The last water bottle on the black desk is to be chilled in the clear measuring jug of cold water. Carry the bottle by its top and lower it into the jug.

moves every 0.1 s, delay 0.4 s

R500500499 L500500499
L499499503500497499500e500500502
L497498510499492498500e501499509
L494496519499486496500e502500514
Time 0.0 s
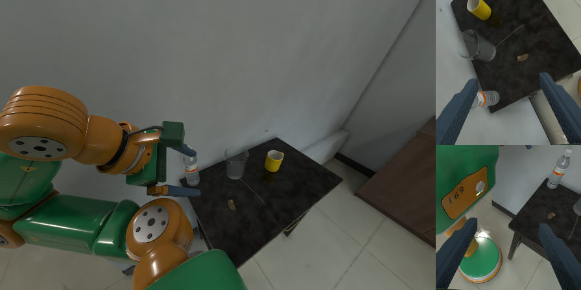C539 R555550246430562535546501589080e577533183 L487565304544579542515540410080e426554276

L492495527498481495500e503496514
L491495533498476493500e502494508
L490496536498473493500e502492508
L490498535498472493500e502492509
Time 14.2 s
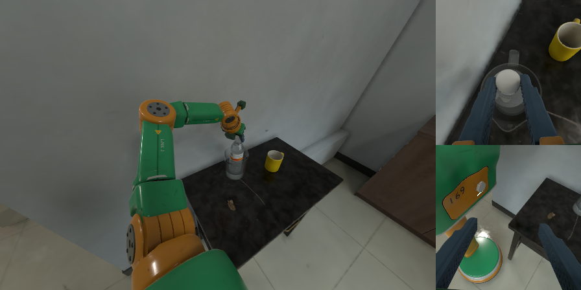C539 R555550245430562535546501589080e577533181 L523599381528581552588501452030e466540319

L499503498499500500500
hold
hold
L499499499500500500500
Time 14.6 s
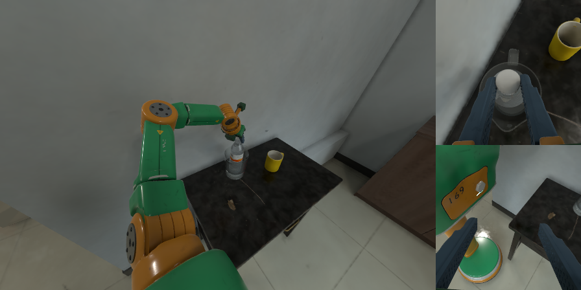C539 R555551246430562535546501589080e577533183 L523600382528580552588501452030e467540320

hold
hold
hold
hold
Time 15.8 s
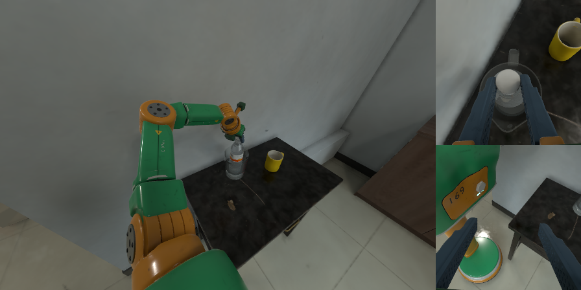C539 R555550246430562535546501589080e577533181 L523599381528581552588501452030e466540319

hold
L499499498500500500540
L499501498500500500540
L499503497499500500540
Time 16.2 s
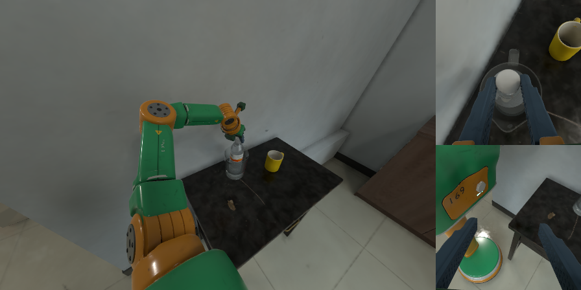C539 R555550245430562535546501589080e577533181 L523599381528581552588501452030e466540319

L499503498499500500529
L500501499
hold
hold
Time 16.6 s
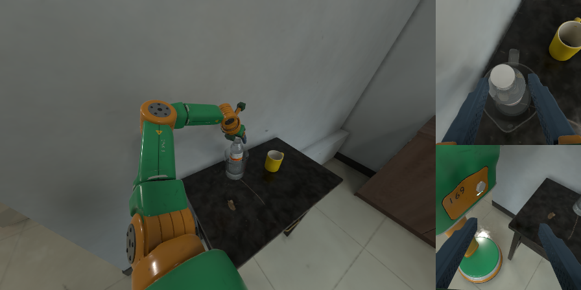C539 R555550246430562535546501589080e577533182 L523600382528581552588501452062e466540320

hold
L499498498
L499498498
L499497498
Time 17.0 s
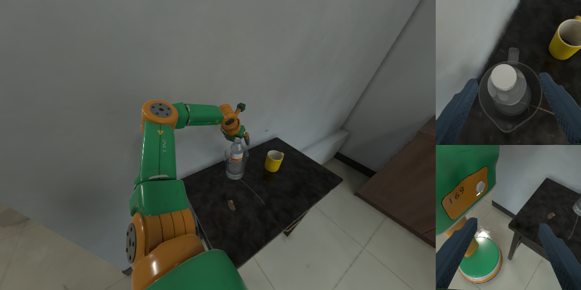C539 R555550246430562535546501589080e577533182 L523601382528581551588500452080e467540320

L497491494
L495484489499500500500
L492474484
L489464479498499501500
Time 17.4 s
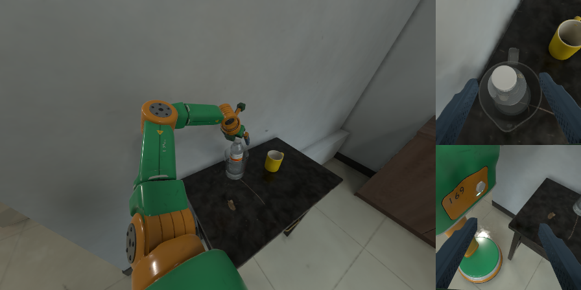C539 R555550246430562535546501589080e577533182 L523600382528581552588500452080e467540320

L488463478497499502500
L489467481
L492474486498500501500
L495482490
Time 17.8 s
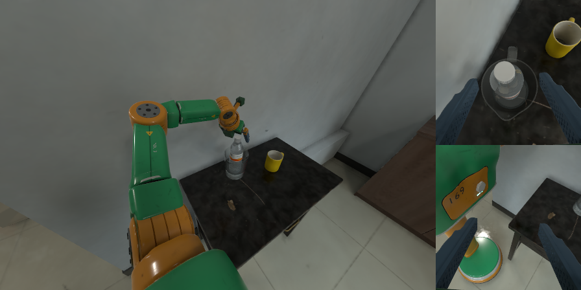C539 R555550246430562535545501589080e577533182 L521592377528582551588500452080e462540318

L496490494
hold
hold
hold
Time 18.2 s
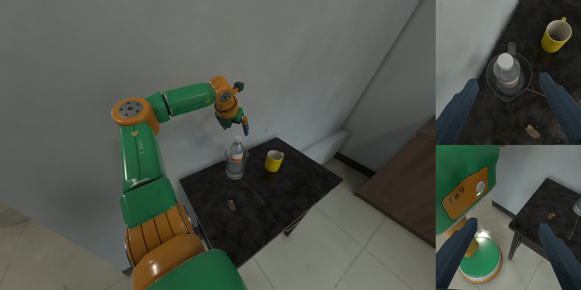C539 R555550246430562535545501589080e577533182 L517579371526584548588499453080e458537316

hold
hold
hold
hold
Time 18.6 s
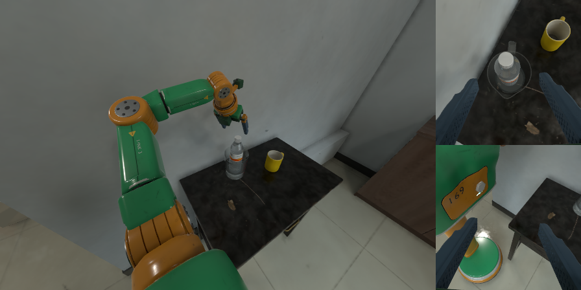C539 R555550246430562535546501589080e577533182 L517577370526584548588499453080e458536315

hold
hold
hold
hold
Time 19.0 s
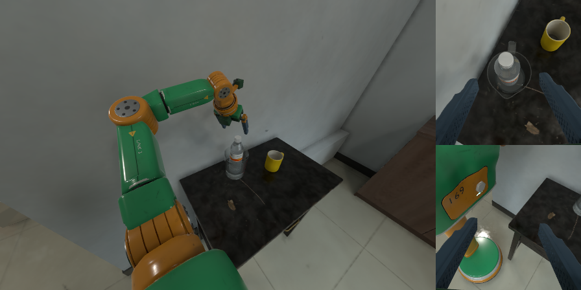C539 R555550246430562535546501589080e577533182 L517577370526584548588500453080e458536315

hold
hold
hold
hold
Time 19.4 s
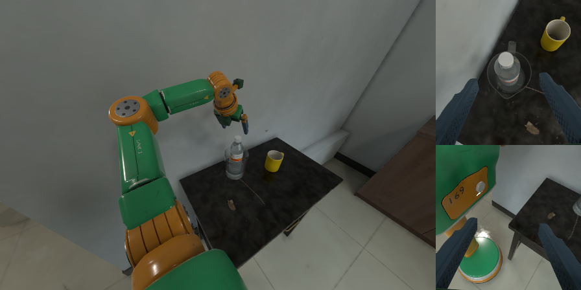C539 R555550246430562535546501589080e577533182 L517577370526584548588499453080e458536315

hold
hold
hold
hold
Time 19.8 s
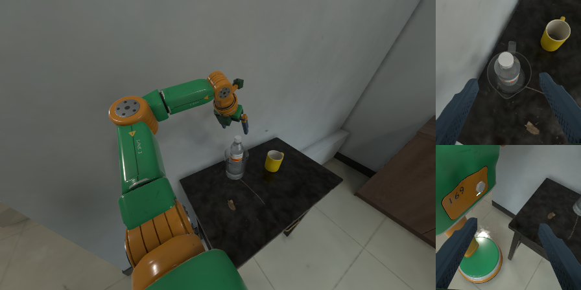C539 R555550246430562535546501589080e577533182 L517577370526584548588499453080e458536315

done
